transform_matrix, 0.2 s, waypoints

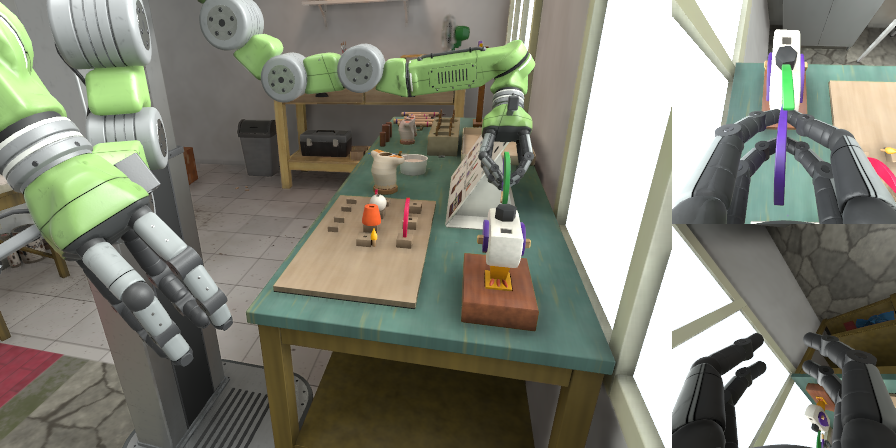R 409 -551 274, 57 -2 -82, -69 53 -49, 44, tips 19 -30 147, 18 30 146, -18 30 146, -18 -30 147. L 681 88 195, 1 -61 -79, -100 -1 0, 1, tips 18 8 145, 18 -9 146, -18 -6 145, -18 3 146. Base. Camera 611 -791 490, -27 87 -41, 96 28 -4
right matrix: -0.443 -0.693 0.568 0.409 -0.850 0.527 -0.019 -0.551 -0.286 -0.491 -0.823 0.274; gripper: 0.044; thumb: 0.019 -0.030 0.147; index: 0.018 0.030 0.146; middle: -0.018 0.030 0.146; ring: -0.018 -0.030 0.147
left matrix: 0.009 -1.000 0.011 0.681 -0.790 -0.013 -0.613 0.088 0.613 -0.003 -0.790 0.195; gripper: 0.001; thumb: 0.018 0.008 0.145; index: 0.018 -0.009 0.146; middle: -0.018 -0.006 0.145; ring: -0.018 0.003 0.146
base: 0.000 0.000 0.000

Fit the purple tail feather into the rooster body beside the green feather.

right matrix: -0.443 -0.693 0.568 0.410 -0.850 0.527 -0.019 -0.551 -0.286 -0.491 -0.823 0.274; index: 0.018 0.030 0.147; middle: -0.018 0.030 0.147
left matrix: -0.007 -1.000 0.031 0.682 -0.790 -0.013 -0.613 0.085 0.613 -0.028 -0.790 0.190; gripper: 0.000; thumb: 0.018 -0.023 0.124; index: 0.018 0.036 0.110; middle: -0.018 0.037 0.109; ring: -0.018 -0.041 0.106
